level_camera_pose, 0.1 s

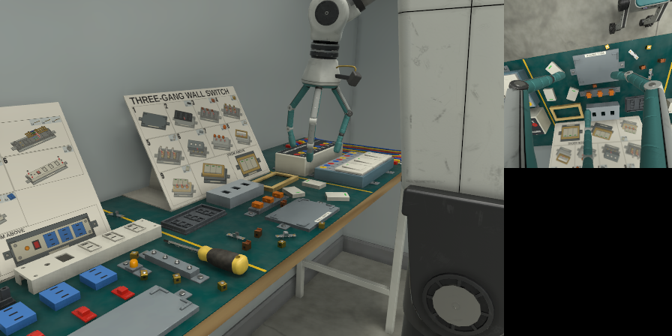R 142 204 892, -5 100 9, -97 -3 -26, 105, tips 0 -59 200, 51 29 200, -51 29 200. Base. Camera 359, 0 27 96, 100 -1 0
R535551473495600509403497474105t500500500i500500500m500500500 B500500500

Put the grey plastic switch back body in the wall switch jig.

R539554474493600505403494477104
